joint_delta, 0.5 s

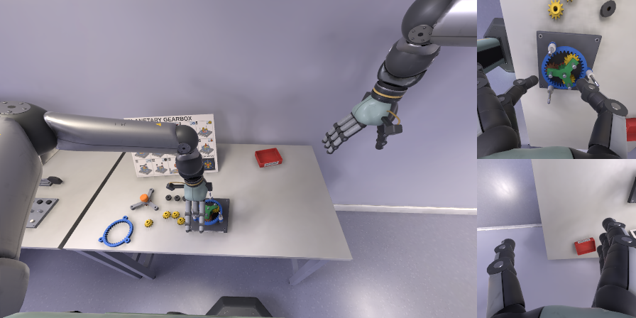R joints 142 41 -138 100 -75 34 47, 528 -327 396, 0 0 -100, 0 100 0, 126, tips 0 -75 145, 23 74 147, 0 74 147, -23 74 147. L joints 95 32 -112 109 -71 -1 -16, 467 150 137, -3 1 -100, 100 -3 -3, 58, tips 0 40 145, 23 -101 130, 0 -36 146, -23 -102 130. Torso joints 868. Base. Camera 136 1 745, 68 2 -73, 2 -100 0

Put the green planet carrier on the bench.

R501500500500499501499500i500500500m500500500 L425460491430535451465502t500500500i500499499m500497500r500498498 B500500500
